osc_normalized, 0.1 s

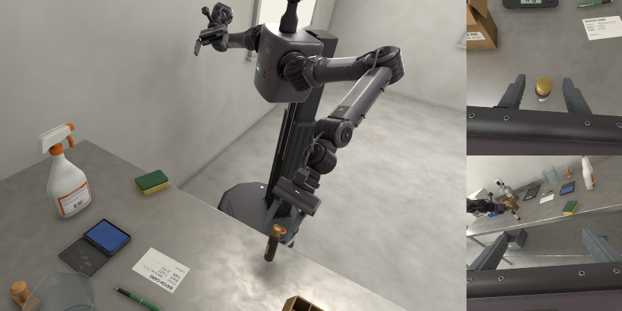R 367 -13 333, 32 90 -31, 82 -43 -39, 110. L 319 739 122, 56 39 -73, 58 -82 0, 54. Camera 600 1170 699, -25 -77 -59, -97 24 10

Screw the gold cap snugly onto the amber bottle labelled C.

[0.000, 0.000, 0.000, 0.000, 0.000, 0.000, -1.00, 0.001, -0.004, -0.028, 0.042, -0.058, 0.008, 0.02]
